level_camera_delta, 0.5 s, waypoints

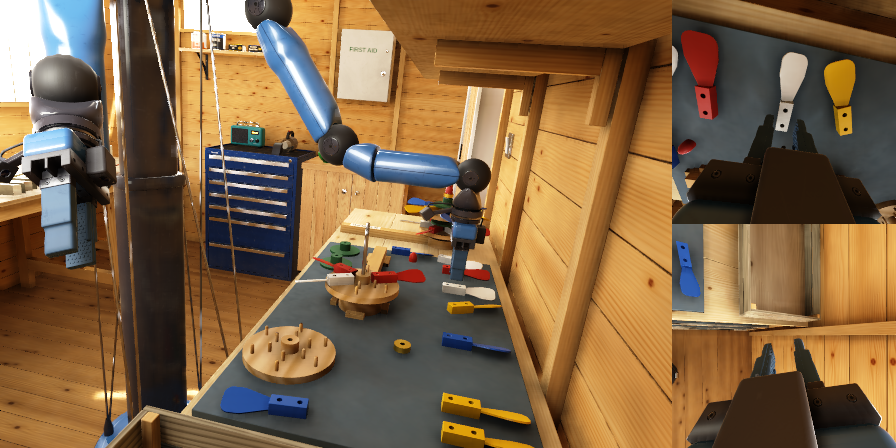R -266 176 444, 31 73 -61, -1 -64 -77, 30. L 306 365 952, 0 100 0, -22 0 -97, 30. Base. Camera 432, 2 27 96, 100 -8 0

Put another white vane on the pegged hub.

R500500500 L499537500499500500470 B500500500
